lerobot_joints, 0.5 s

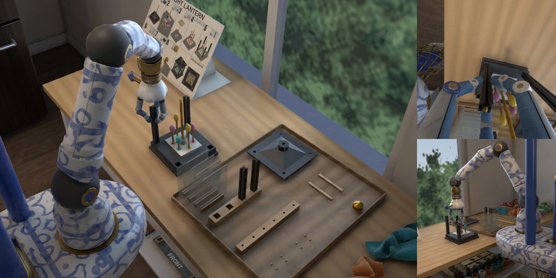R joints -11 25 26 108 -12 51 60, 421 236 142, -3 1 -100, 96 -29 -3, 14, tips 0 -15 147, 15 8 146, -12 6 146. Torso joints 578. Base. Camera -152 -791 1135, 45 58 -68, 79 -61 0
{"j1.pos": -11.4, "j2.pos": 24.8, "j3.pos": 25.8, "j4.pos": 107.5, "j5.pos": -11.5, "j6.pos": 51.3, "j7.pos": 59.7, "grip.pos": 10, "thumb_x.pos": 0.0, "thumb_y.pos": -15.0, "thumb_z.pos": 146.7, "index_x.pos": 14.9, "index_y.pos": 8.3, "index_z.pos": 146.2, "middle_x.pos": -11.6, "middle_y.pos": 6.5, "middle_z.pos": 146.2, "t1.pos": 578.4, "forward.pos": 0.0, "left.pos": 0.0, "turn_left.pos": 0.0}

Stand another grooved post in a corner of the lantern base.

{"j1.pos": -11.7, "j2.pos": 25.8, "j3.pos": 25.4, "j4.pos": 108.0, "j5.pos": -12.0, "j6.pos": 49.8, "j7.pos": 59.9, "grip.pos": 0, "thumb_x.pos": 1.0, "thumb_y.pos": -8.8, "thumb_z.pos": 144.2, "index_x.pos": 6.0, "index_y.pos": 2.8, "index_z.pos": 141.6, "middle_x.pos": -5.3, "middle_y.pos": 3.0, "middle_z.pos": 142.7, "t1.pos": 578.4, "forward.pos": 0.0, "left.pos": 0.1, "turn_left.pos": 0.0}
